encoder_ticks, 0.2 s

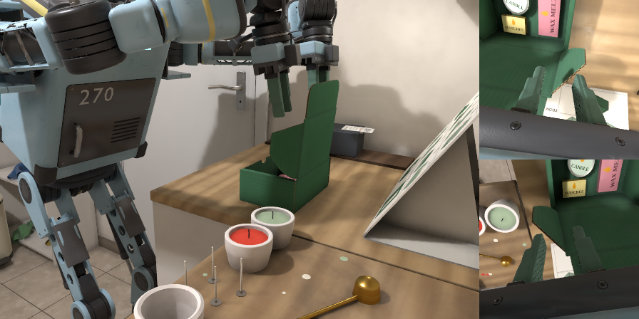R joints 116 3 -74 67 81 -96 51, 580 33 1066, 15 11 -98, -20 98 8, 34. L joints 110 41 -67 92 85 -100 44, 569 228 1065, 17 -11 -98, 9 99 -9, 35. Torso joints 432. Base. Camera 926 -591 1185, -55 78 -30, 81 58 1
3372,2084,1204,2808,2971,955,2630,34,3303,2516,1284,3091,3010,914,2549,35,432,0,0,2048

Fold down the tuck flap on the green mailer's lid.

3377,2089,1210,2812,2977,949,2612,34,3309,2518,1289,3087,3017,907,2528,35,432,0,0,2048
